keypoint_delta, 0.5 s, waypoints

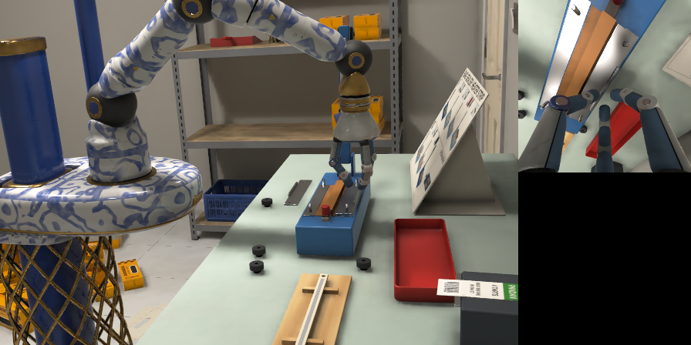R 177 389 1233, 0 100 0, 97 0 -26, 19, tips 0 -17 147, 16 9 147, -15 9 147. Base. Camera 1367, -2 28 96, 100 7 0

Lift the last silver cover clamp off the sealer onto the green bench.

R500525501503500498495501500t500500500i500500500m499501500 B500501500
